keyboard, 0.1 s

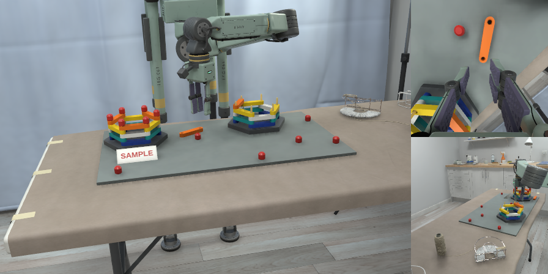R -28 382 1266, 1 100 0, -71 0 71, 33. Base. Camera 470, -2 36 93, 100 4 0

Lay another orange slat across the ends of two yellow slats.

> a11 f9 s6 e3
